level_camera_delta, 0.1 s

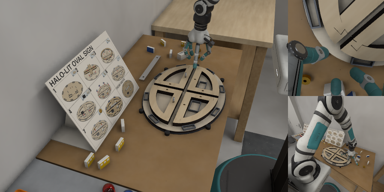R 251 712 1270, -4 100 3, -88 -5 48, 47, tips 0 -31 146, 113 -36 129, 19 25 146, -19 26 146, -113 -36 129. Base. Camera 786, 0 60 80, 100 1 0

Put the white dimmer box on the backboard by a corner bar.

R477500550502523501499i500500500m500499500r500500500l500500500
